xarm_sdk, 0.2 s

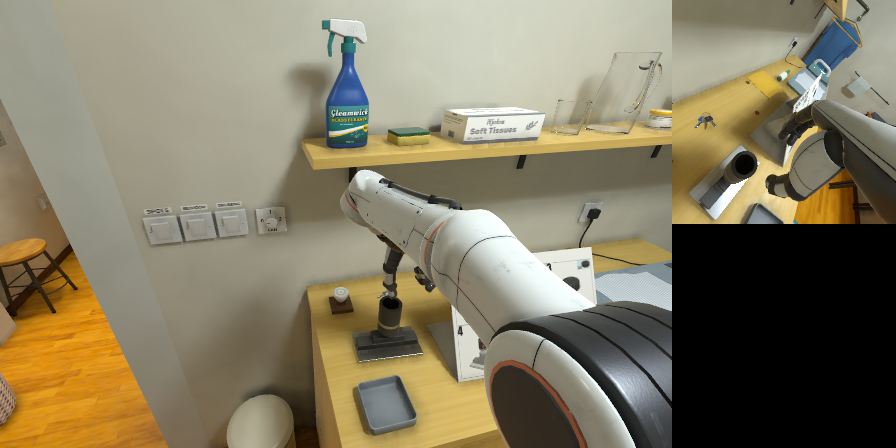R 627 121 1122, 1 0 -100, 55 -84 1, 71, tips 21 20 177, 33 113 178, 8 113 178, -14 57 94, -30 55 85. Base. Camera 31 176 1599, 86 18 -48, 20 -98 0
arm.set_servo_cartesian([627.3, 120.5, 1122.3, 179.7, -0.1, 33.2])
arm.set_gripper_position(446)
arm.move_thumb(21.3, 20.0, 176.5)
arm.move_index(33.4, 112.7, 178.1)
arm.move_middle(8.5, 112.7, 178.0)
arm.move_ring(-14.0, 56.9, 94.0)
arm.move_little(-29.7, 55.3, 84.9)
base.move(0.0, 0.0, 0.0)

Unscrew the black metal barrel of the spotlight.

arm.set_servo_cartesian([642.3, 138.9, 1108.4, 179.9, -0.2, 24.4])
arm.set_gripper_position(449)
arm.move_thumb(21.4, 19.2, 176.6)
arm.move_index(33.4, 113.2, 178.1)
arm.move_middle(8.4, 113.1, 178.0)
arm.move_ring(-14.0, 57.1, 94.1)
arm.move_little(-29.9, 55.3, 84.6)
base.move(0.1, -0.1, 0.0)
